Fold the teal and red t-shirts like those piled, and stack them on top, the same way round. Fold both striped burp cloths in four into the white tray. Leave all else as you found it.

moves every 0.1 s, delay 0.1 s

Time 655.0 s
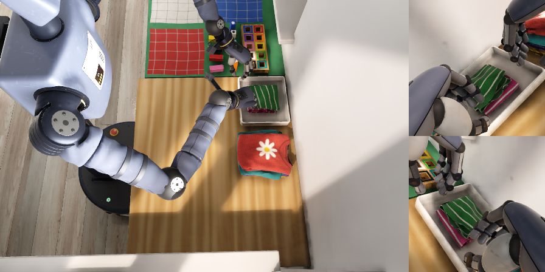C568 R540772396505599514587489549023t515528625i521567625m504566625r487567622l472569609e481726305 L539773428504597476406511531025t515473624i521433625m504433625r487433622l473431610e477675492

R476489480498505499500t500474500i500525500m500525500r501520500l500520498 L476491496504498499500t500525500i500478500m500478500r501480501l500477495e490500511
R478491479498505499500t500477499i500522500m500525500r500524500l501518495 L477492496504498499500t501521500i500477499m500474500r500475500l501482494e490504511
R479493479498505499500t500483498i500514499m500517499r500518499l501512495 L479494496503497499500t500515499m500480500l501491496e491506509
R479494478498505499500t500490498i500507499r500512499l500510495 L479495496503497499500t500509498i500492499m500489499l500494497e490507510
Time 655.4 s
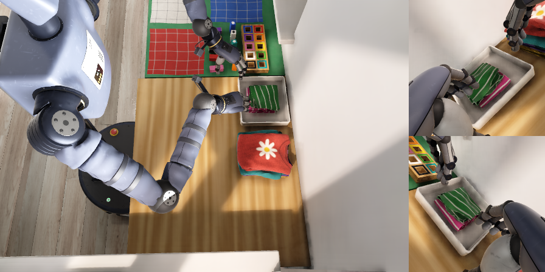C568 R530767388508599512590488542085t515497625i521598626m504597626r488595623l472595607e476726295 L530769426507598481405512529084t515503625i521403626m504405626r488403623l473404607e473675497

R480494477499504499500i500503499r500504499 L479495496503498499500i500497499l499495497e490509509
R480497476499504500500 L479496496503498499500i500499500e490513508
R480498475498505500500 L480496496503498499500e490513508
R481498474498505500500 L481497497503498499500e492513505
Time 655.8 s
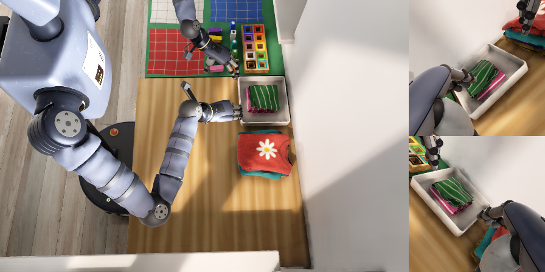C568 R522765377510599509592487536096t515487623i521605624m504606625r487607621l472604602e470727286 L521767424509599486404513525096t515512623i521394624m504394625r487393622l472397603e468679501

R482498473498505499500 L481497497503497499500l500501501
R482499471499505499500 L481497496503497499500
R482499470499505499500 L481497496503498499500l500499500
R482500468498504500500 L481498497503498499500
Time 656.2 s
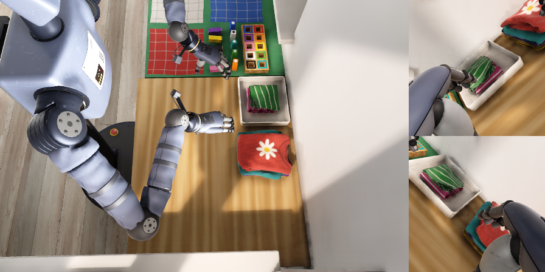C568 R514764366512599507595487529096t515487623i521606624m504606625r487607621l472605602e463725277 L513765423511599491403513522096t515512623i521394624m504394625r487393622l472397603e466683503

R483500468498504500500 L482499497503497499500
R484499468499505500500e479484474 L483499497503497499500
R486499469499505499500e480482476 L484499497503497499500
R491500480e487488485 L489500498
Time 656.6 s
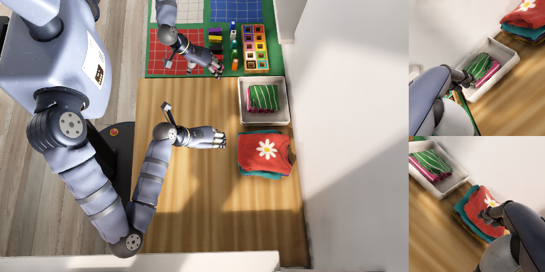C568 R507764352513599504596486523096t515487623i521606624m504606625r487607621l472605602e453721266 L505764422513599496403514519096t515512623i521394624m504394625r487393622l472397603e467686502

Re496497495
R500500500
hold
hold
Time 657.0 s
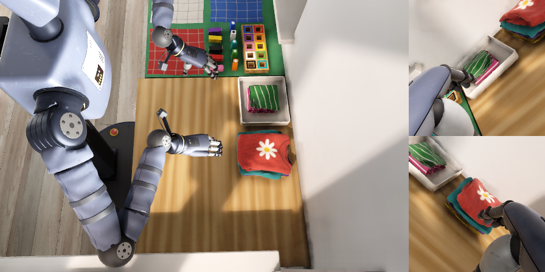C568 R504764346514599503597486521096t515487623i521606624m504606625r487607621l472605602e450718262 L502764421514599498403514517096t515512623i521394624m504394625r487393622l472397603e467687501

hold
hold
hold
hold
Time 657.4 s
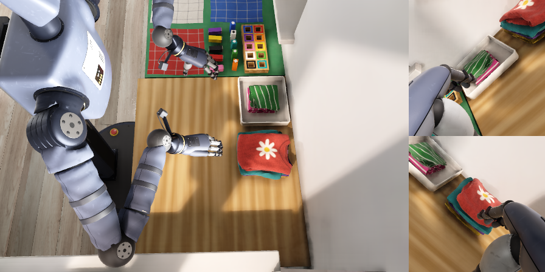C568 R504764346514599503597486521096t515487623i521606624m504606625r487607621l472605602e450718262 L502764421514599498403514518096t515512623i521394624m504394625r487393622l472397603e467687501

hold
hold
hold
hold
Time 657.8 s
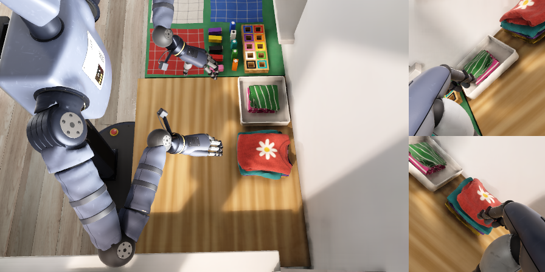C568 R504764346514599503597486521096t515487623i521606624m504606625r487607621l472605602e450718262 L502764421514599498403514517096t515512623i521394624m504394625r487393622l472397603e467687501

hold
hold
hold
hold
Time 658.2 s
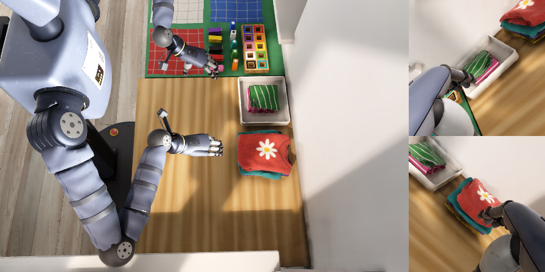C568 R505764346514599503597486521096t515487623i521606624m504606625r487607621l472605602e450718262 L502764421514599498403514517096t515512623i521394624m504394625r487393622l472397603e467687501

hold
hold
hold
hold
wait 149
done
